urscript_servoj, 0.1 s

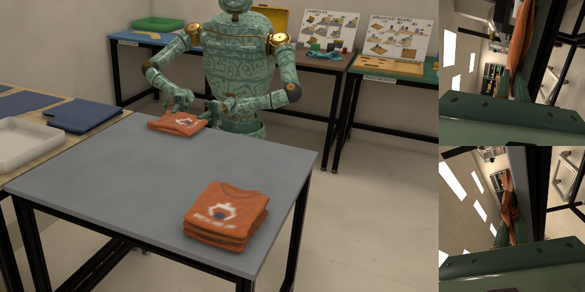R joints 73 32 -94 102 -21 -72 36, 648 -65 18, 96 27 0, -1 1 -100, 11. L joints 73 32 -94 102 -20 -72 36, 650 68 18, 97 -25 -1, -1 0 -100, 10. Torso joints 181. Base. Camera 2030 778 686, -81 -36 -45, -42 91 3
servoj([1.2791, 0.5556, -1.6401, 1.7853, -0.3598, -1.2519, 0.6353]) # right
rq_move(229) # right
servoj([1.2826, 0.5552, -1.6385, 1.7835, -0.3416, -1.2623, 0.6209]) # left
rq_move(231) # left
set_torso([0.181])
set_base([0.000, 0.000, 0.0000])

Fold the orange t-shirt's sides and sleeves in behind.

servoj([1.2767, 0.5548, -1.6403, 1.7847, -0.3611, -1.2536, 0.6354]) # right
rq_move(239) # right
servoj([1.2789, 0.5548, -1.6389, 1.7808, -0.3462, -1.2621, 0.6237]) # left
rq_move(238) # left
